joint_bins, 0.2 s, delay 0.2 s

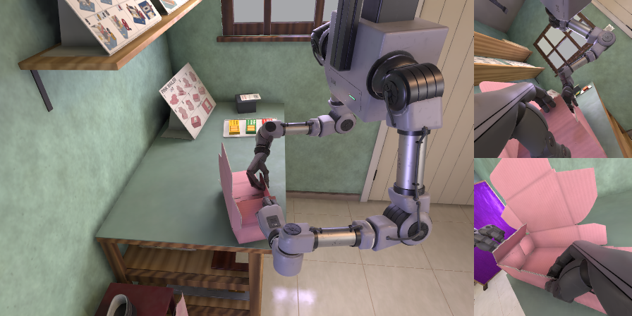R joints -22 0 117 53 -71 7, 303 -73 862, -26 81 -53, 96 20 -18, 0, tips 16 40 124, 21 53 125, 5 54 125, -11 53 122, -29 51 108. L joints -6 20 103 100 -86 -84, 339 126 902, 1 -70 -72, -1 72 -70, 73, tips 15 -2 125, 25 -91 125, 5 -89 125, -11 -40 66, -27 -37 59. Torso joints 532. Base. Camera 553 811 1653, -13 -80 -58, -98 19 -4

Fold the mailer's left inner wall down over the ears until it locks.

128 128 128 128 128 128 0 128 128 128 128 128 128 128 128 128 128 128 128 129 129 128 127 121 132 111 125 131 188 128 127 128 128 129 128 128 129 128 128 128 128 128 128 128 128 128 128 128
